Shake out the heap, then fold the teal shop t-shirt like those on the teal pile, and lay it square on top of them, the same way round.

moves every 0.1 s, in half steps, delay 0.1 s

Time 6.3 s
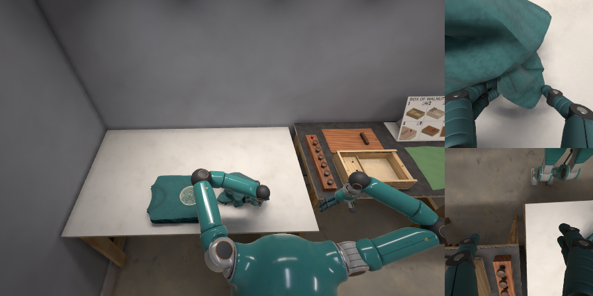C549 R629749371500600500400500499126t500425646i512574647m488574647e687703326 L542793405500594534600500500067t500545646i512460646m488461647e471714391

Lt500495500i500505500m500505500
Lt500495500i500505500m500505500
Lt500495500i500505500m500505500
Lt500495500i500505500m500505500
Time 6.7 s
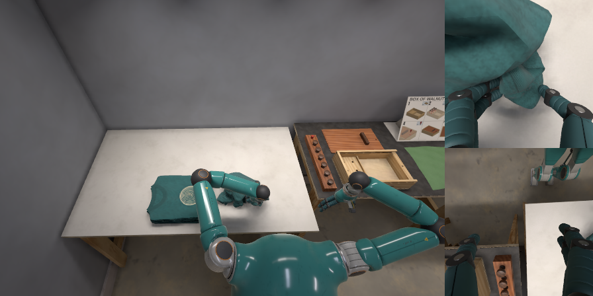C549 R629749371500600500400500499126t500425646i512574647m488574647e687703326 L542793405500594534600500500056t500540646i512466647m488467647e471714391

Lt500495500i500505500m500505500
Lt500495500i500505500m500505500
Lt500495500i500505500m500505500
Lt500495500i500505500m500505500
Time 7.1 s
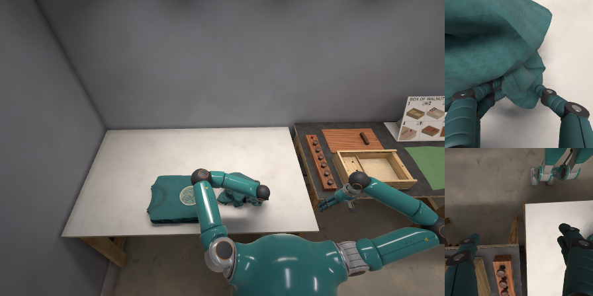C549 R629749371500600500400500499126t500425646i512574647m488574647e687703326 L542793405500594534600500500045t500534646i512471647m488472647e471714391

Lt500495500i500505500m500505500
Lt500495500i500505500m500505500
Lt500495500i500505500m500505500
Lt500495500i500505500m500505500
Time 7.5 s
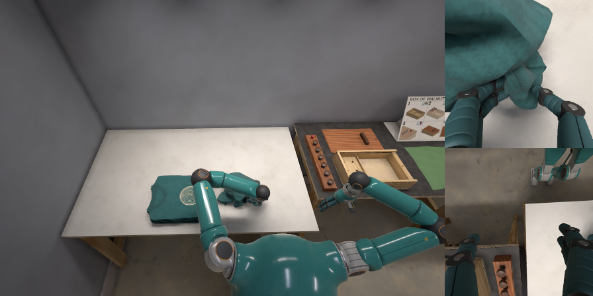C549 R629749371500600500400500499126t500425646i512574647m488574647e687703326 L542793405500594534600500500034t500528646i512476647m488478647e471714391

Lt500495500i500505500m500505500
Lt500495500i500505500m500505500
Lt500495500i500505500m500505500
Lt500495500i500505500m500505500
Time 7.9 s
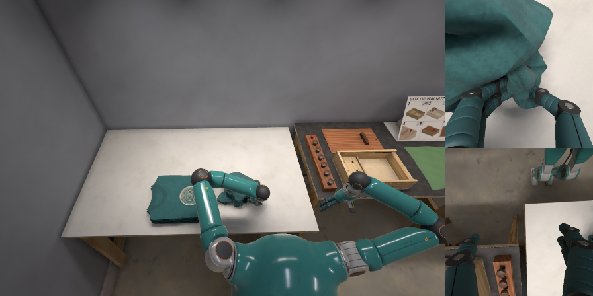C549 R629749371500600500400500499126t500425646i512574647m488574647e687703326 L542793405500594534600500500022t500522646i512482647m488484647e471714391

Lt500495500i500505500m500505500
Lt500495500i500506500m500505500
Lt500494500i500506500m500505500
Lt500494500i500506500m500506500
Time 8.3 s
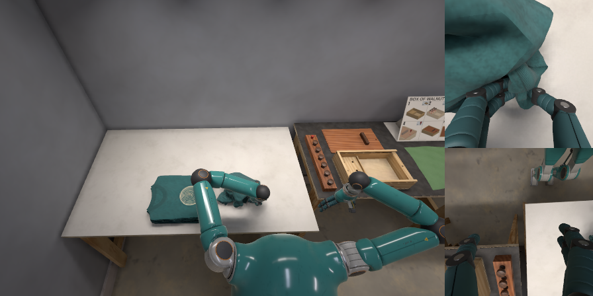C549 R629749371500600500400500499126t500425646i512574647m488574647e687703326 L542793405500594534600500500011t500516646i512487647m488489647e471714391

Lt500494500i500506500m500506500
Lt500494500i500507500m500506500
Lt500494499i500507499m500506499
Lt500493499i500508499m500507499
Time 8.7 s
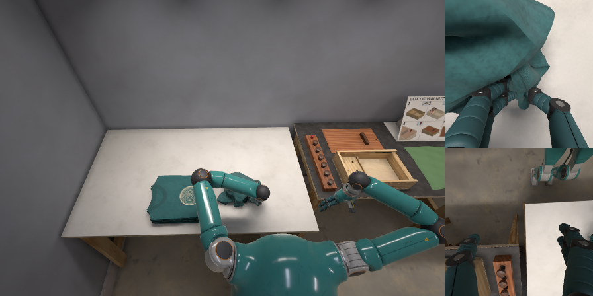C549 R629749371500600500400500499126t500425646i512574647m488574647e687703326 L542793405500594534600500500003t500512647i512492648m488493648e471714391

Lt500492497i500508497m500507497
Lt500479489i500518491m500517491
Lt500468480i500527485m500526485
Lt500465477i500530482m500529483
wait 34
L500496500
R503500506500496500500 L500484497503500500500
R504498513503494500500 L500466494504500499500
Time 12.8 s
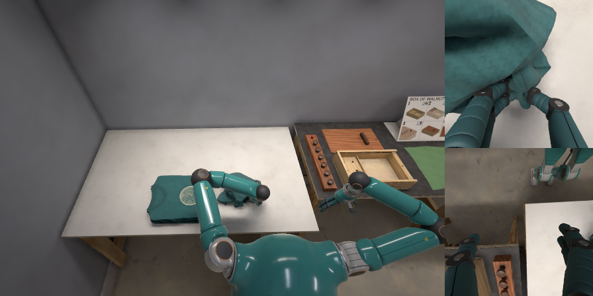C549 R629749372500600500400500498126t500425646i512574647m488574647e687702326 L542792405500594534600500500000t500511646i512493648m488495647e471714391

R503496519504490502500 L503446492506500500500e499462496
R504496523506486500500 L505430490508500500500e505450493
R504496526506484500500 L505418490508500500500e502444490
R504496526506484500500 L503412492510500499500i500529483m500527484
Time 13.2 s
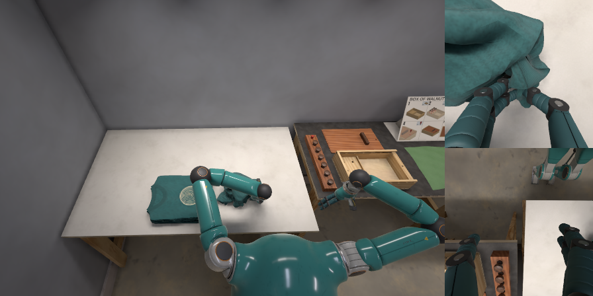C549 R630749376500600503401500490126t500425646i512574647m488574647e686700326 L542779403500592539600500500000t500510646i512493648m488496647e471704389

R503496524507484502500 L503412494513500499500
R500492524510484505500 L504412499517500501500
R500494524511484506500 L503412503520500501500
R500494521514484506500 L504412507520500501500e501444480
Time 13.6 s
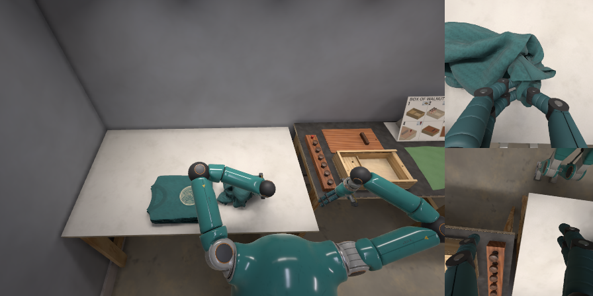C549 R630747381497600508402499478126t500425646i512574647m488574647e687701326 L543760403500587549600500500000t500510646i512493648m488496647e471693386

R499492520514484506500 L504412510520500501500
R499492520512484508500 L504412513521500500500
R499490523512484508500 L503412516521500500500
R499490520512484505500 L502416517523500501500
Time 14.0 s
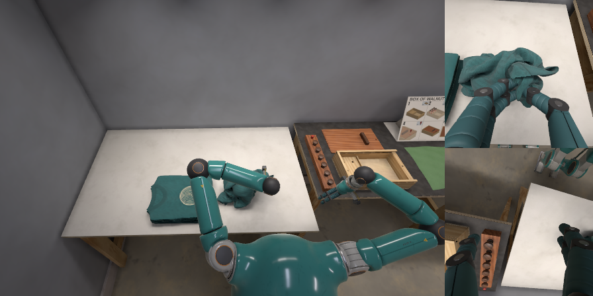C549 R630746386490598517406496466126t500425646i512574647m488574647e689708326 L544741406500579561600500500000t500509646i512493648m488496647e471683382

R498490518512484505500 L503414519523500501500e501458477
R498492518511484506500 L503414519521500500500e500460476
R499492517512484508500 L503414521521500500500e500464476
R499492517512484508500 L502416523521500500500
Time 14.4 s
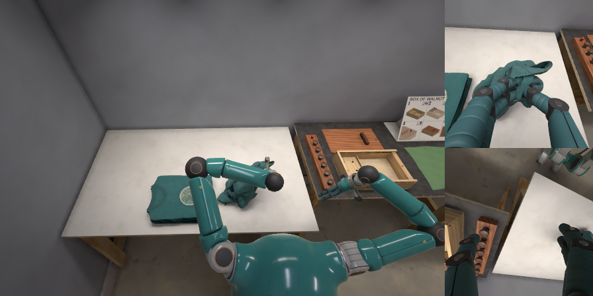C549 R630744391483596524411496455126t500425646i512574647m488574647e690713327 L544722410500568573600500500000t500509645i512493648m488496647e470675377

R499490517512484505500 L503414521521500500500
R498488518512484505500 L503414521521500500500
R498490515512484508500 L502414520521500500500
R498490515512484508500 L502414520523500501500
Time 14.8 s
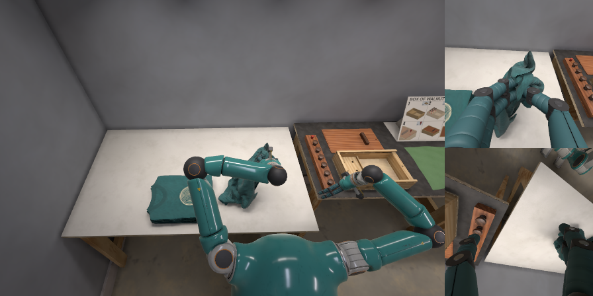C549 R629741394476592530417497444126t500425646i512574647m488574647e690719327 L545703415500556583600500500000t500509645i512493648m488496647e470669373

R498490515512484505500 L502414520523500501500e502474479
R498492513512484505500 L500414518521500500500e501474477
R497492511512484508500 L501414516521500500500e500476479
R498492513512486508500 L501414513521500500500
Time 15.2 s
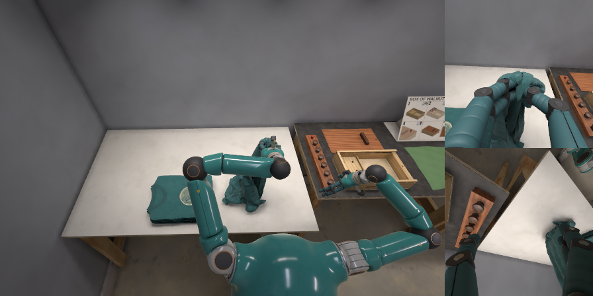C549 R629739398467588535425499434126t500425646i512574647m488574647e690725328 L545684420500543590600500500000t500509645i512493648m488496647e471664368

R498492513511486509500 L501412510521500500500
R498492513511488512500 L500414508521500500500
R497492511509490513500 L500414508521500500500
R498492510509490513500 L500412508521500500500
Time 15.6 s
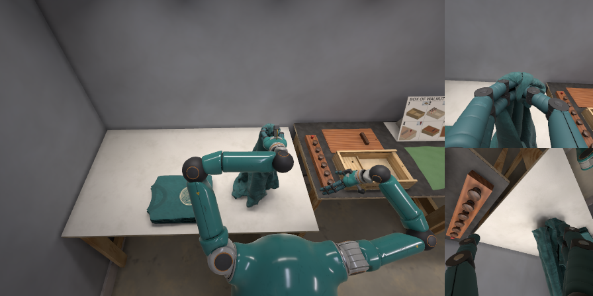C549 R628737400457582539432499427126t500425646i512574647m488574647e690731328 L545665422500529596600500500000t500509645i512493648m488496647e472660365

R498492510511490515500 L500410508521502500500e509496498
R497492511509490516500 L498412507520502501500
R495492510509488516500 L497414508520500501500e510498502
R495492510511488515500 L498412507521500500500e514498504
